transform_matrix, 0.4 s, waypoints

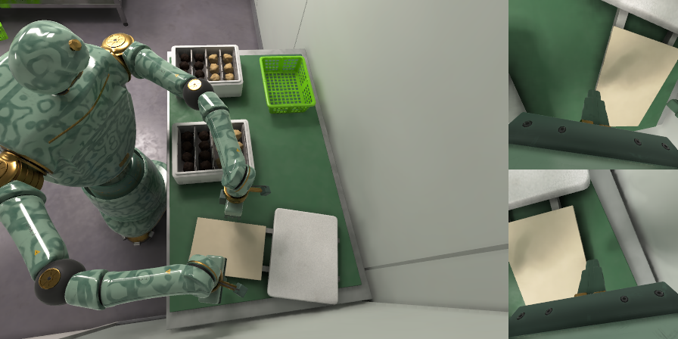R 695 -246 67, 21 7 -97, 29 -96 -1, 0. L 641 -53 69, 5 -21 -98, 27 -94 21, 0. Base. Camera 720 -266 921, -8 41 -91, 92 38 9
right matrix: 0.934 0.286 0.215 0.695 0.277 -0.958 0.071 -0.246 0.226 -0.007 -0.974 0.067; gripper: 0.000
left matrix: 0.961 0.274 0.046 0.641 0.278 -0.938 -0.209 -0.053 -0.014 0.214 -0.977 0.069; gripper: 0.000
base: 0.000 0.000 0.000

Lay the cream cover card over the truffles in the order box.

right matrix: 0.934 0.285 0.214 0.695 0.276 -0.958 0.071 -0.244 0.226 -0.007 -0.974 0.049
left matrix: 0.961 0.274 0.046 0.642 0.278 -0.938 -0.209 -0.053 -0.014 0.214 -0.977 0.050
